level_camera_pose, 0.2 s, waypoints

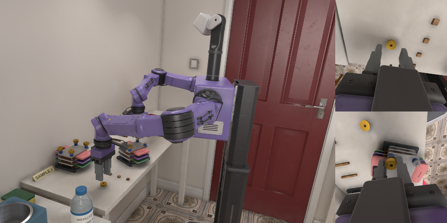R -126 454 1155, 0 100 0, 92 0 -38, 25. L -223 513 859, 0 100 0, 37 0 93, 40. Base. Camera 566, 2 27 96, 100 -6 0
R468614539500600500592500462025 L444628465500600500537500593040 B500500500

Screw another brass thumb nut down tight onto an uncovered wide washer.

R469614539500600500592500462020
